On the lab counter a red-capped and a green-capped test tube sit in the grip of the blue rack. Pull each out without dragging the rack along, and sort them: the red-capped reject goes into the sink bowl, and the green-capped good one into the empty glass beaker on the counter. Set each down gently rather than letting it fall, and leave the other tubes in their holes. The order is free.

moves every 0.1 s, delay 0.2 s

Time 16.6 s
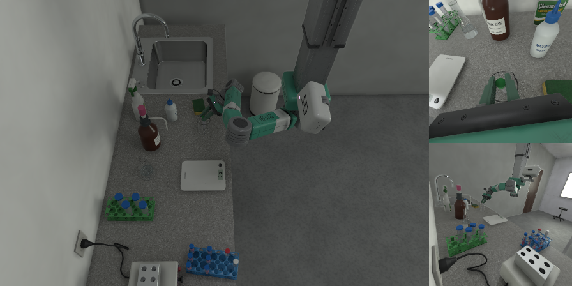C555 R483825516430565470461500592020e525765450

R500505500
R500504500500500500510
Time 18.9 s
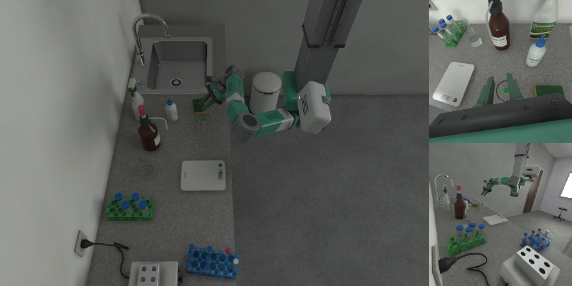C555 R483802516432568472461499592027e531754447

hold
hold
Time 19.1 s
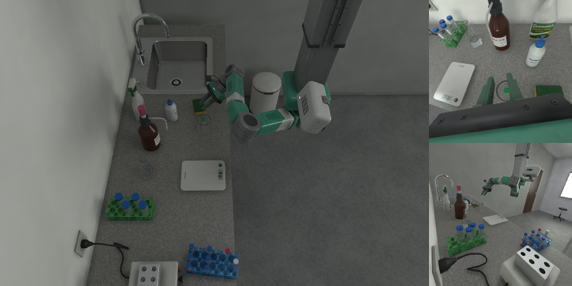C555 R483801516433568472461500592027e531754447

B500495500
B500484500
R498499500 B500468500
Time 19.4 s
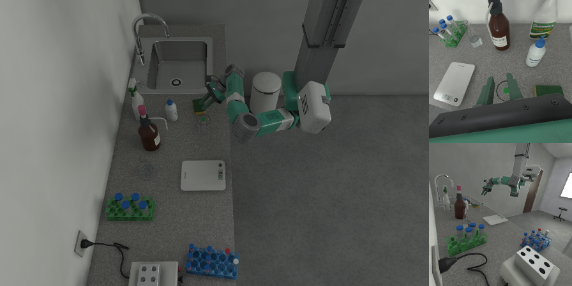C555 R483802516433568472461500592027e530754447

B500455500
B499447500
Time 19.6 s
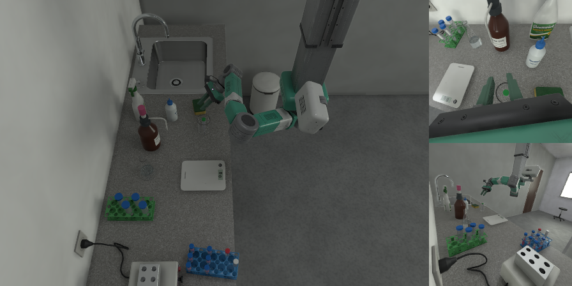C555 R480802516433568472461500592027e528754447

B499445500
B500450500
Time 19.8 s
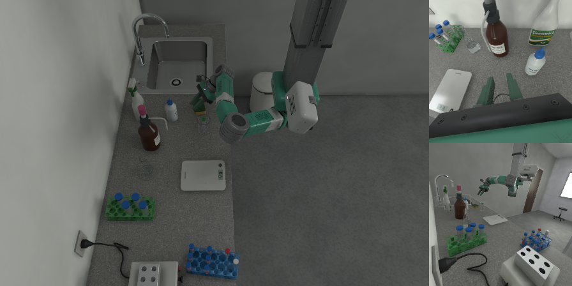C555 R469801516433568472461500592027e519754447

B500461501
B500476501
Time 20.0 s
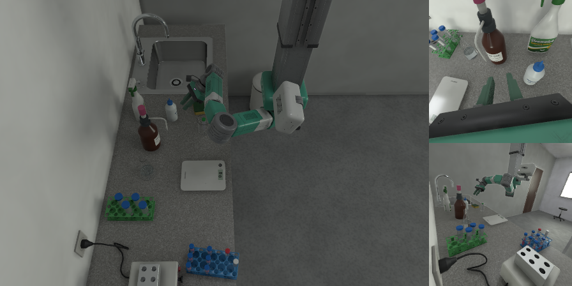C555 R457801516433568472461500592027e507754447

hold
hold
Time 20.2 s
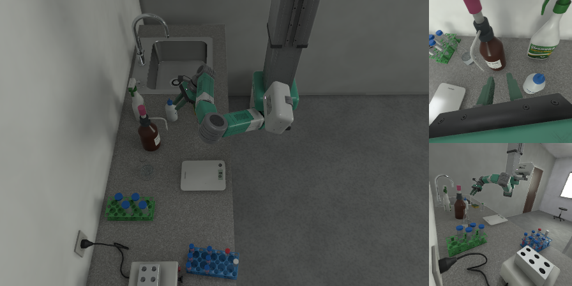C555 R448801516433568471461500592027e496754447

hold
hold
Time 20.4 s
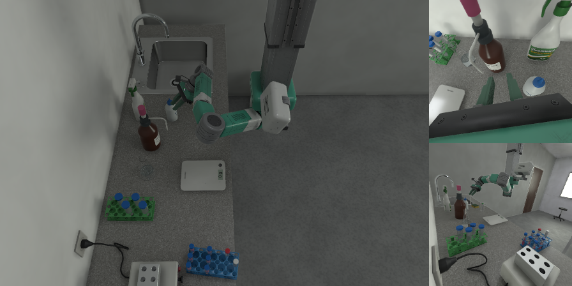C555 R448801515433568471461500592027e496754447

hold
hold
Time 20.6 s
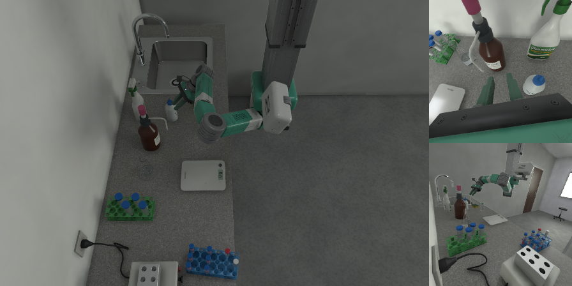C555 R449801516433568471461500592027e497754447

R501500495500499500500
R502499488500497500503
R505499477500494500500
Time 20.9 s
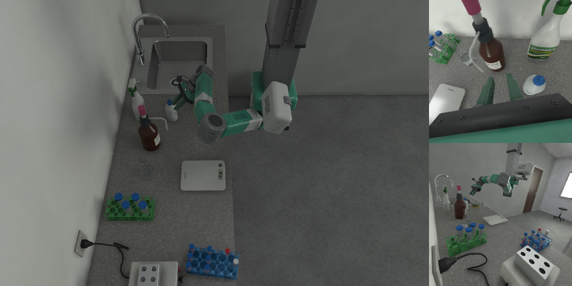C555 R449801516433568471461500592027e497754447

R507499467500492500504
R509499455500489500500
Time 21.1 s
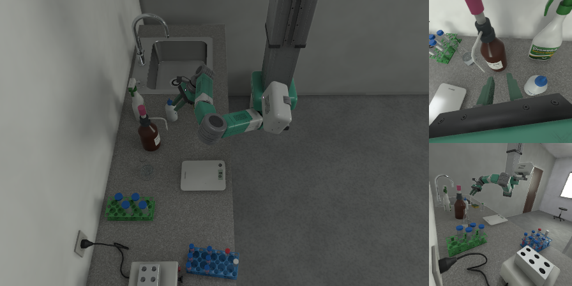C555 R449801512433568470458500591030e499754443

R511499447500487500500
R513500444499487500500
